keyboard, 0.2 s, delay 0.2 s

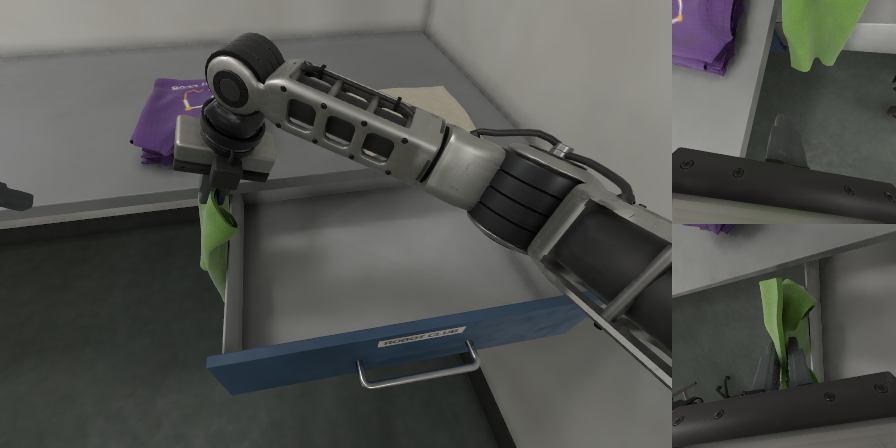R -180 326 342, -45 88 12, 87 41 27, 11. L -406 290 294, 31 85 43, 18 39 -90, 0. Base. Head 0 49. Camera 1201, 0 75 66, 100 0 0

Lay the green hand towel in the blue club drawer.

R> d15 f6 w3 k1 j1 x5
